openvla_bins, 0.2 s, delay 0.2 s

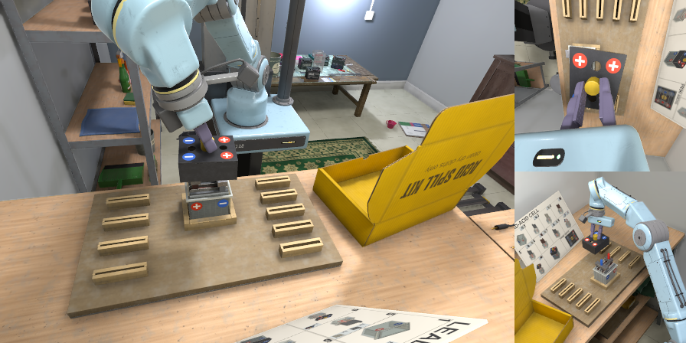R -77 -45 462, 24 63 74, 50 58 -65, 20. Camera 513, 8 -77 -63

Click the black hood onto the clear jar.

127 121 130 133 83 90 0
